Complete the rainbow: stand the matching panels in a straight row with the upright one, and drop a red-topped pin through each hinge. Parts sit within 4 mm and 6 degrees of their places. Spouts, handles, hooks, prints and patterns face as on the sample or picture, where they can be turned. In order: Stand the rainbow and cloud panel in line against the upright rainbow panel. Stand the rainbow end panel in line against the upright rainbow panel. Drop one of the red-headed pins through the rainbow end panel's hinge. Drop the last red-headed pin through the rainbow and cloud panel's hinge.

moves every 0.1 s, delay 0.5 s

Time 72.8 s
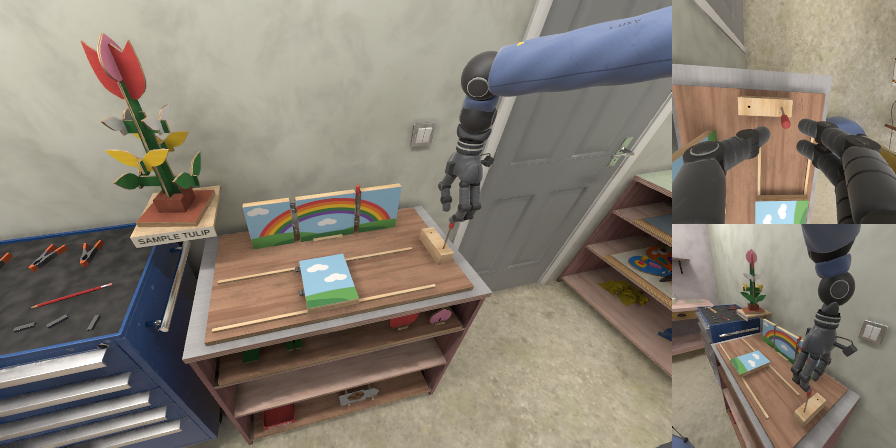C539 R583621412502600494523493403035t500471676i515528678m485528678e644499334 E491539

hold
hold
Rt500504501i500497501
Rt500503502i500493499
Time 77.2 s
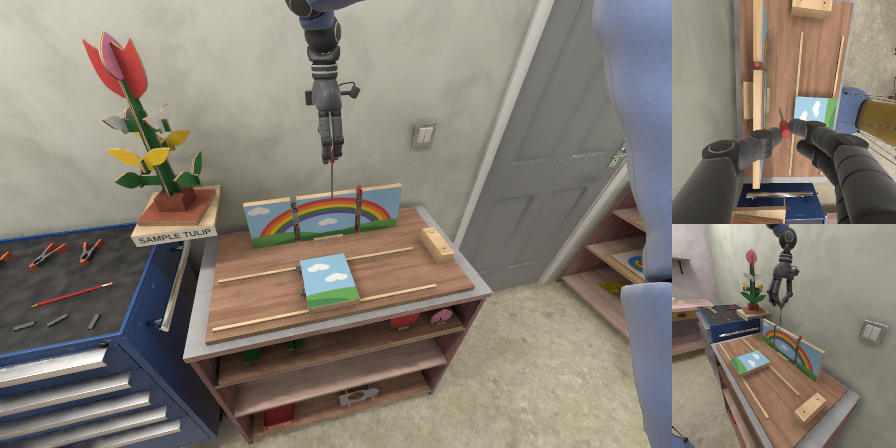C539 R489578426503600493523492403011t500487676i515514676m485528678e565472354 E491539

R478505507
R489504506
R496503503
R499501501
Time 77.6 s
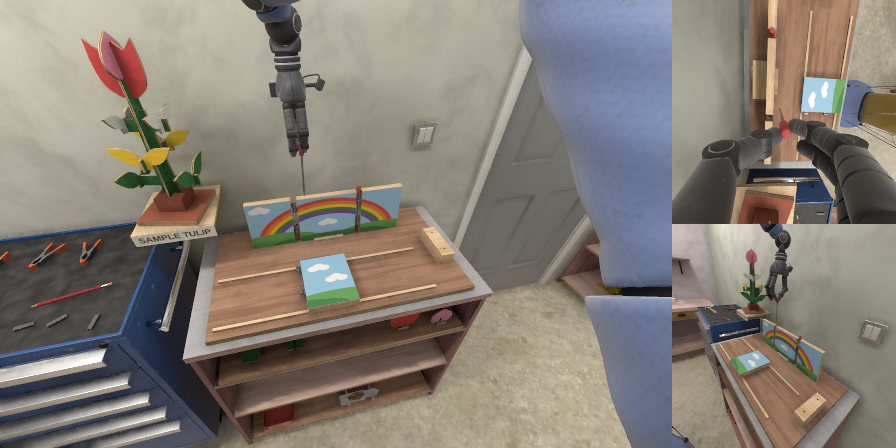C539 R469576430504600493523492403011t500487676i515514676m485528678e544475355 E491539

R499499499
hold
hold
hold
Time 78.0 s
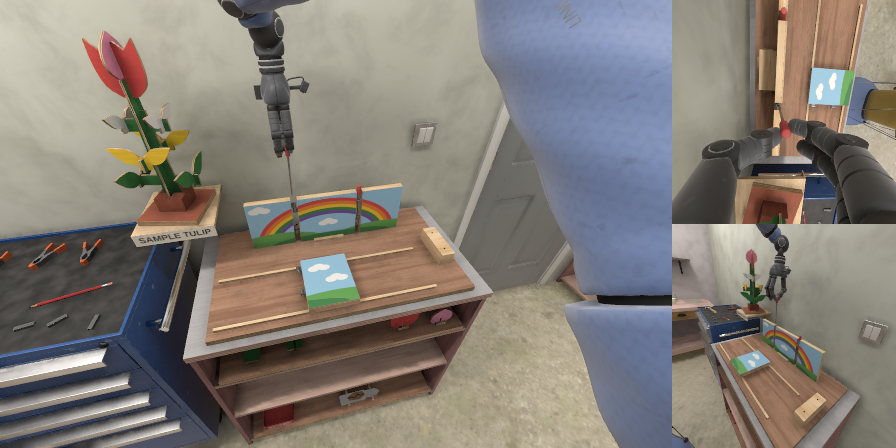C539 R463579432504600493523492403011t500487676i515514676m485528678e537478356 E491539

hold
R499500499
R499502499
R499504499500500499500
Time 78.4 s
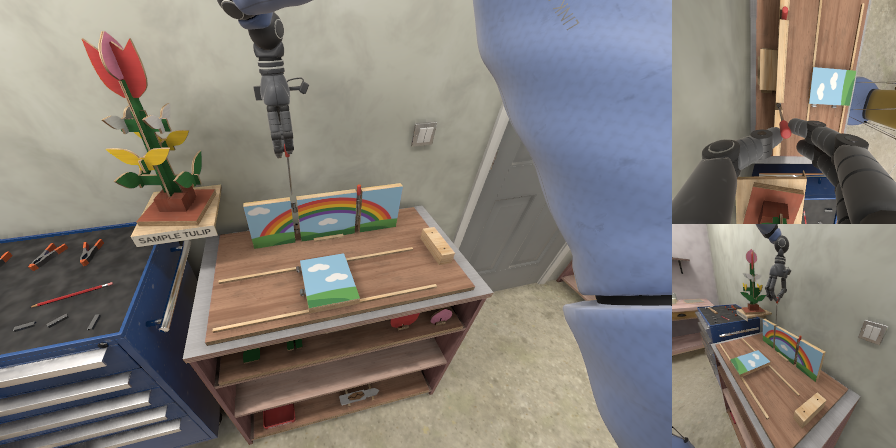C539 R463579433504600493523493403011t500487676i515514676m485528678e537478357 E491539

R500506498e492504502
R499509498501500499500
R499511498
R499513499
R500514499
R500515499
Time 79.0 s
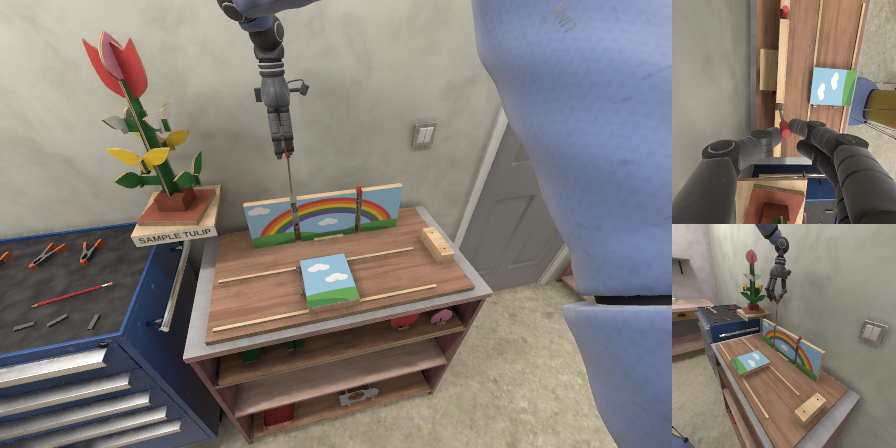C539 R463581433504600493523492403011t500487676i515514676m485528678e536479357 E491539

R499516498
R499518498
R500521498
R500524498
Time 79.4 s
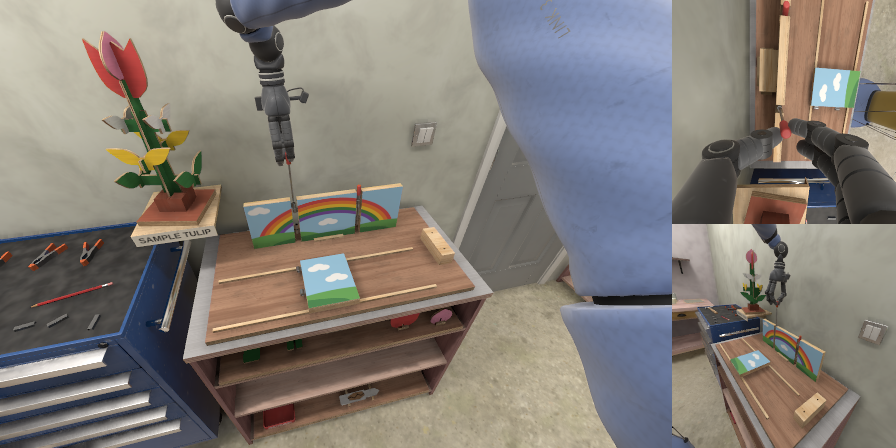C539 R463586433505600494523493403011t500487676i515514676m485528678e537482359 E491539

R499526499
R499525498
R499523498
R499519498
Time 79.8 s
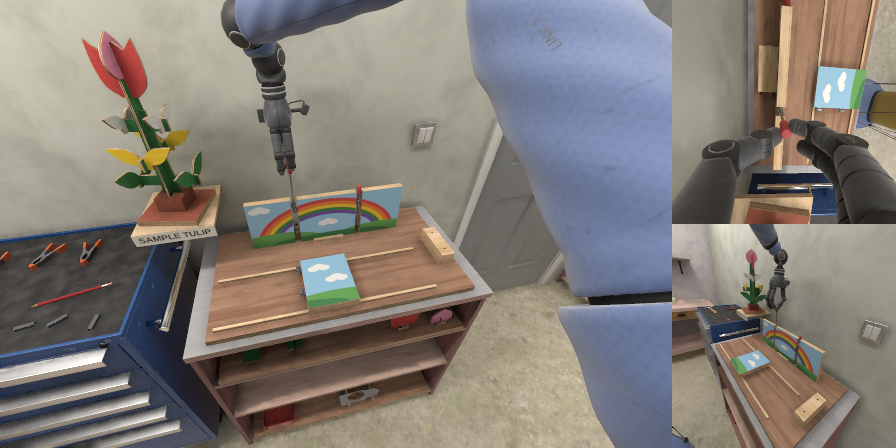C539 R463595433505600494523493403011t500487676i515514676m485528678e539486362 E491539

R500517498
R500514498
R500511499
R499509499
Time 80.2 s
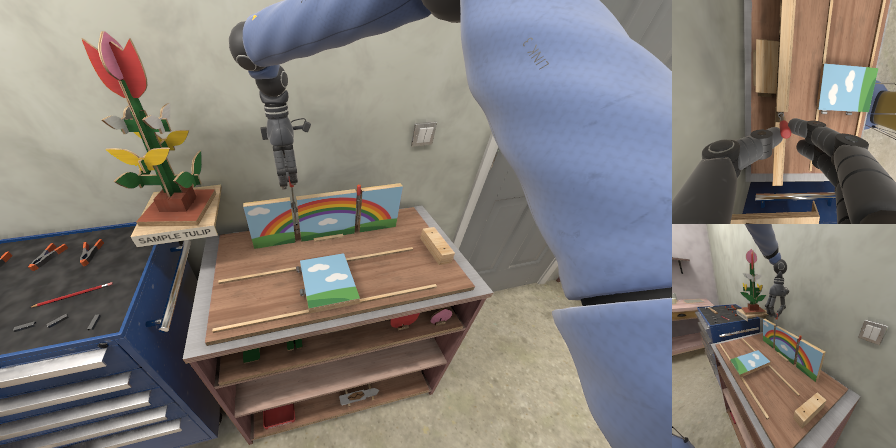C539 R463606433505600494523493403011t500487676i515514676m485528678e540493365 E491539

R499505499e493505502
R499501498
hold
hold
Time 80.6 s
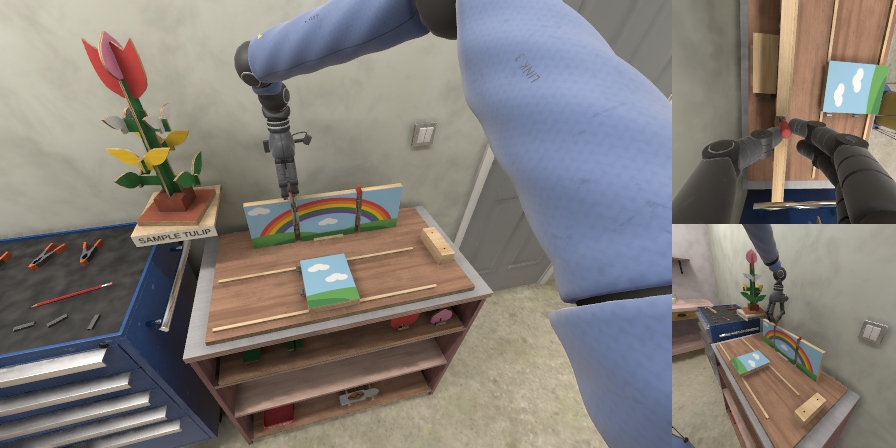C539 R463614433505600494523493403011t500488676i515514676m485528678e541497368 E491539

hold
Rt500499500i500496499
R499498499t500499500i500499500
Rt500499500i500502500m500502500
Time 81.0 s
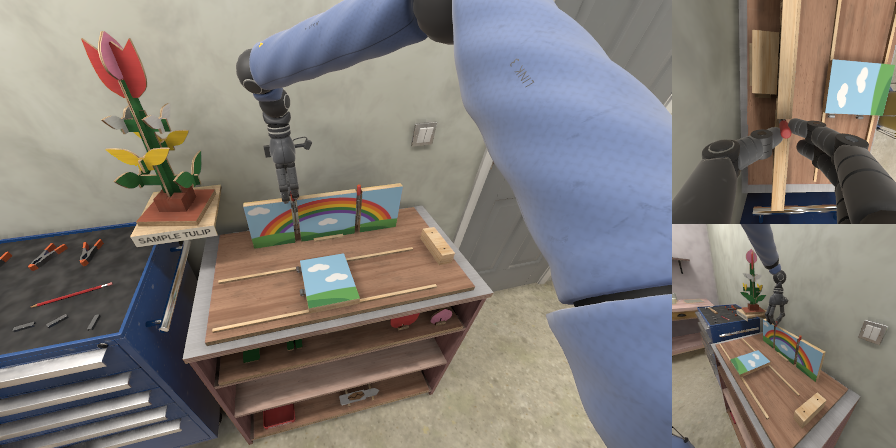C539 R463616433505600494523493403011t500487676i515514676m485528678e541497368 E491539

R499497499t500499500i500503500m500503500
R499494499t500497500i500504500m500505500
R500489498t500488500i500508500m500508500
R501482494t500479500i500517501m500515500
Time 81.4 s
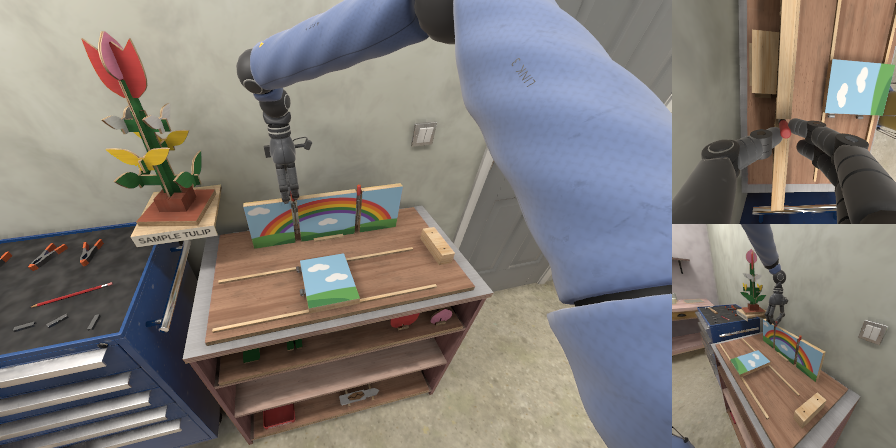C539 R463616433505600494523493403013t500485677i515514677m485528678e541497368 E491539

R501476489t500482500i500516501m500511500
R503471481m500504500
R505469474m500498500
R506472471m500495500
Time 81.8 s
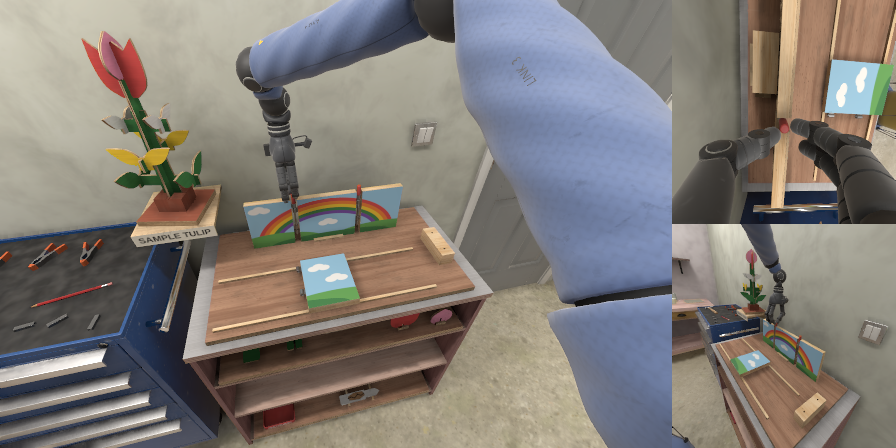C539 R463614433505600494523493403023t500481677i515519677m485533678e541496367 E491539

R505477472499500499500m500494500
R503484479
R502490486
R500494493
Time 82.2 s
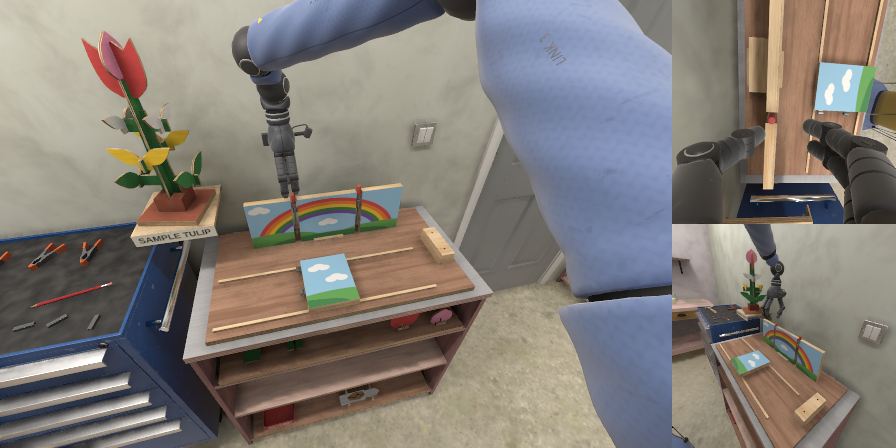C539 R465603425505600495523494403052t500463677i515535678m485542678e547487363 E491539

R499497497
hold
hold
hold
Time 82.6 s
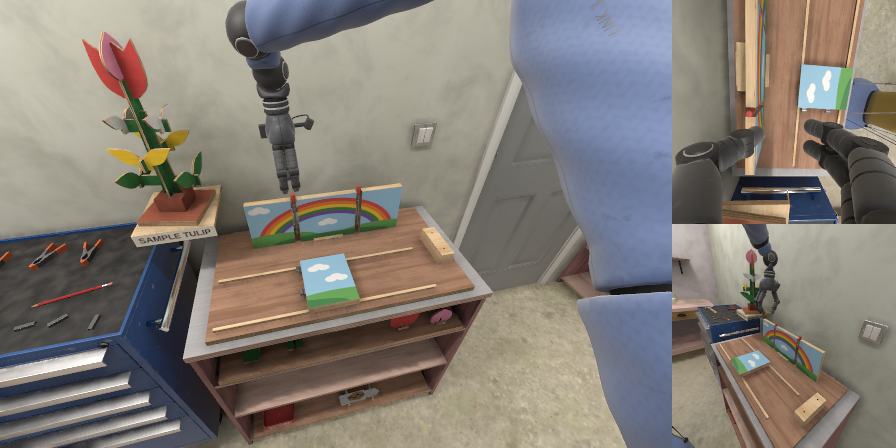C539 R467595416505600494523493403050t500463677i515535678m485537679e552482361 E491539

hold
hold
hold
hold
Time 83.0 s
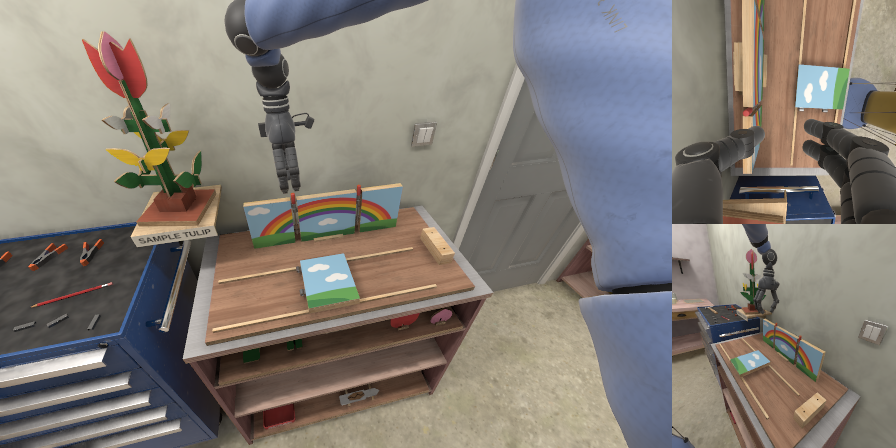C539 R467595416505600494523493403050t500463677i515535678m485537679e552482360 E491539

hold
hold
hold
hold
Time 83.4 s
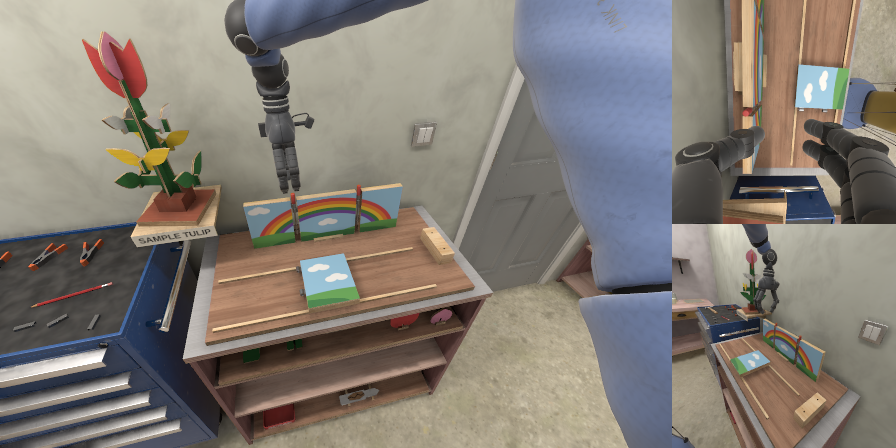C539 R467595416505600494523493403050t500463677i515535678m485537679e552482360 E491539

hold
hold
hold
hold
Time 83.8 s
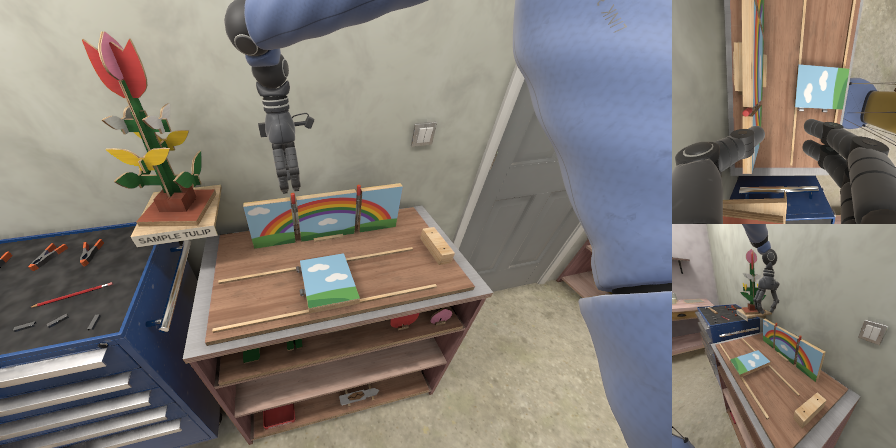C539 R467595416505600494523492403050t500463677i515535678m485537679e552482360 E491539

done
